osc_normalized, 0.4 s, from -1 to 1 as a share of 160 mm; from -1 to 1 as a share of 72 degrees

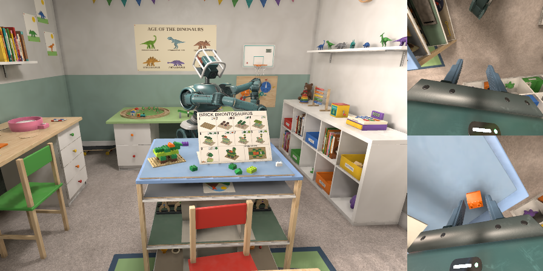R 568 -17 31, -1 0 -100, -33 94 0, 47. L 327 251 131, -1 0 -100, -47 88 0, 54. Base. Camera 1473 -1458 584, -68 67 -31, 70 71 0

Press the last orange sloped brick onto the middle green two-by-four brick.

[0.000, 0.000, 0.000, 0.000, 0.000, 0.000, 1.00, 0.000, 0.000, 0.000, 0.000, 0.000, 0.000, 0.01, 0.000, 0.000, 0.000]
